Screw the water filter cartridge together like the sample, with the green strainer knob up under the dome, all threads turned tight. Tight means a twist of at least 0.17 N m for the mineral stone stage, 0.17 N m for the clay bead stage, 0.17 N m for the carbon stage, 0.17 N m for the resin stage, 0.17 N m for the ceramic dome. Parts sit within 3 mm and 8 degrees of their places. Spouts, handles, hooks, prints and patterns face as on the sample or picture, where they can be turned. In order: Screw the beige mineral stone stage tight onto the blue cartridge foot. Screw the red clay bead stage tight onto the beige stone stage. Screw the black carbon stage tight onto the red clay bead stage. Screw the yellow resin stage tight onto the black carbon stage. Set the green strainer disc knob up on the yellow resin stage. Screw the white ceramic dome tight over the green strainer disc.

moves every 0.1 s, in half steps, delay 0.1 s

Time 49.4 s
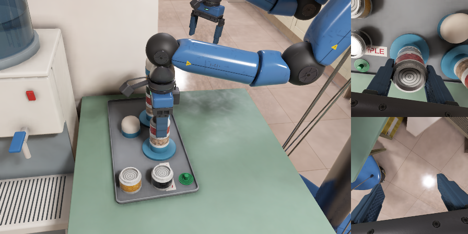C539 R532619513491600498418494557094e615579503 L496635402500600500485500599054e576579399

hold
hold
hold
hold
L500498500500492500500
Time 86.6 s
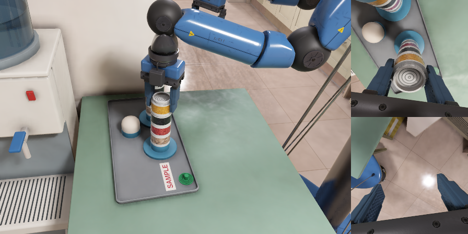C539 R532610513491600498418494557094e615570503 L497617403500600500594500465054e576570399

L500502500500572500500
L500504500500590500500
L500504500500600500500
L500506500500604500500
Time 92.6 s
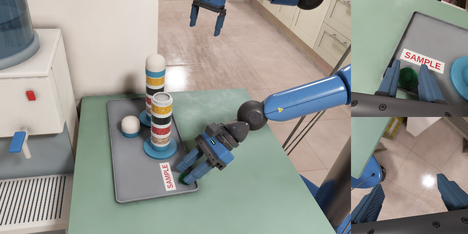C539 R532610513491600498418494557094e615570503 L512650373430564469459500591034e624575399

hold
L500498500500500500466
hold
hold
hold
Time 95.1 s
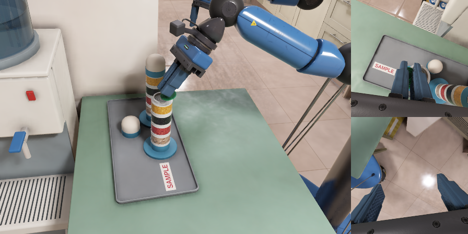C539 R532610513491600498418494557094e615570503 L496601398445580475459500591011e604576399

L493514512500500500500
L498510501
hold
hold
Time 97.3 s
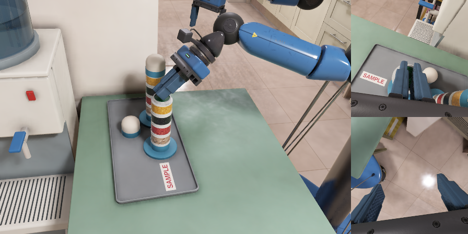C539 R532610513491600498418494557094e615570503 L494607402430564469459500591016e611576397

hold
L500498500
L500490500
L500480500
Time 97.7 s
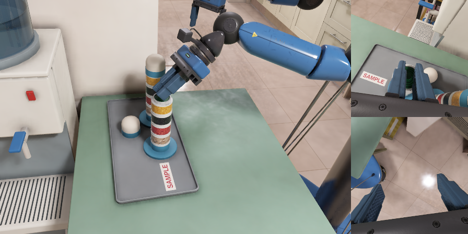C539 R532610513491600498418494557094e615570503 L494606402430564469459500591017e611576397

L502472499
L501472502508494502540
L499478503521484503540
L492480505539466505540
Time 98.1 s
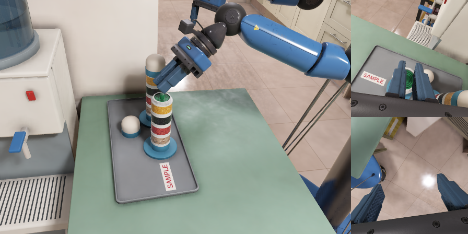C539 R532610513491600498418494557094e615570503 L494600402431566470454493589024e610576398

L479478511559444507540
L468482521570428509535
L460490526572422508500
L456496528571418506500
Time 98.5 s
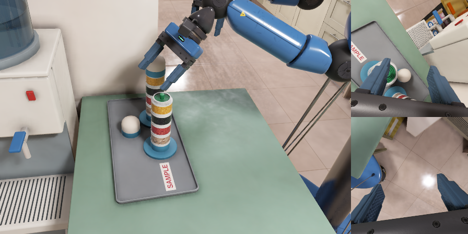C539 R532610513491600498418494557094e615570503 L489597406440575473425458550073e600576400

L458498527570414505500
L459502529565412505500
L459506529562410503500
L461514528558406501500
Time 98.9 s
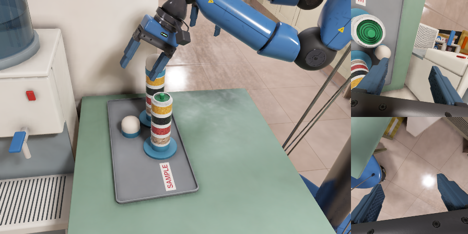C539 R532610513491600498418494557094e615570503 L479597412453586478420448470073e583572405

L463522524554404498500
L473534520549402499500
L484544513546400497500
L495550508542398494500
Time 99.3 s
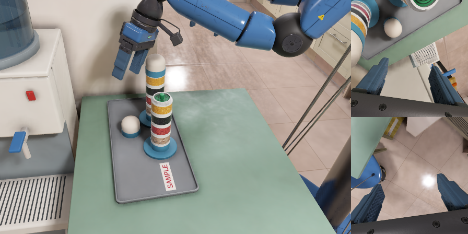C539 R532610513491600498418494557094e615570503 L472605417470594486477478405073e566564408

L503552505538398492500
L507552503532396491500
L506552501528394489500
L507548503525396486500
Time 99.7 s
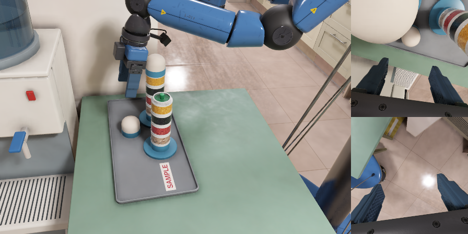C539 R532610513491600498418494557094e615570503 L472616418484598492544500410073e561561407

L505538504519396485500
L504526502513410487500
L503516501508436490500
L503508501506464494500
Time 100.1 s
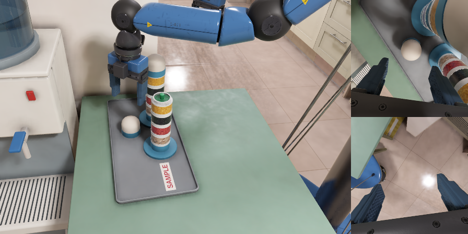C539 R532610513491600498418494557094e615570503 L473624418498600498592501462073e553556407

L503502501503486498500
hold
hold
hold
R500504500 L500504500
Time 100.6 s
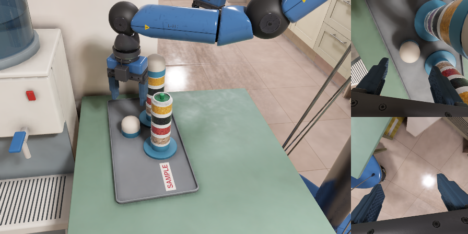C539 R532610513491600498418494557094e615570503 L474624419500600500596500472073e552555406

R500518500e500518500 L500516500e500518500
R500534500e500536500 L500532500e500536500
R500542500e500544500 L500544500e500544500
R500542500e500542500 L499544498e500542500
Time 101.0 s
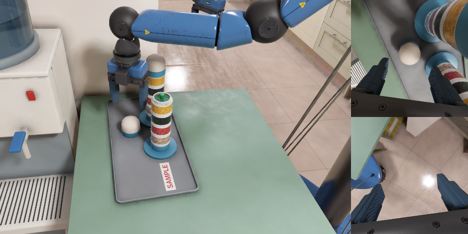C539 R533614513491600498418494557094e615574503 L474629418500600500596500472073e552559406

R500538500e500540500 L500538500e500542500
R500524500e500530500 L500524500e501532502
hold
hold
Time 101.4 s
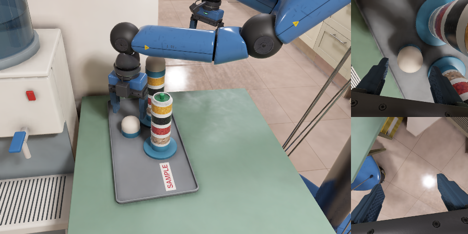C539 R532623513491600498418494557094e614582503 L473637418500600500596500472073e552568406

hold
hold
hold
L502508499
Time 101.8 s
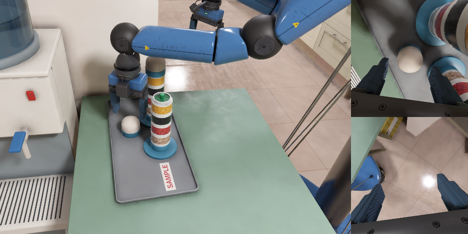C539 R532622513491600498418494557094e614582503 L474637418500600500596500472073e552567406

L502520496
L502530496
L501538497
L500546500
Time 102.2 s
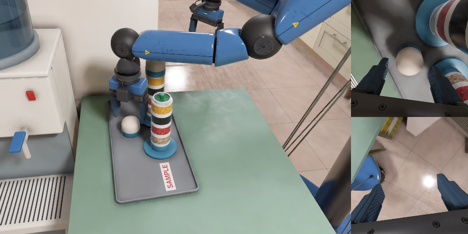C539 R532622513491600498418494557094e614582503 L474641418500600500596500472073e551567406

L500550500
L500540500
L500524500
L500510500
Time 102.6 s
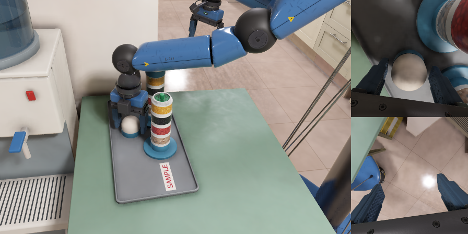C539 R532622513491600498418494557094e614582503 L474651418500600500596500472073e547563407

hold
L500498500
L500500500500500500460
L500500500500500500460
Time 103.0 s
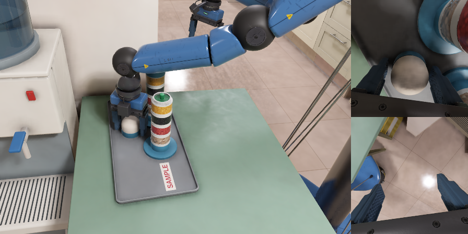C539 R532622513491600498418494557094e614582503 L474652418500600500596500472073e546562407

L500498500500500500460
hold
L500500500500500500460
L500500500500500500490
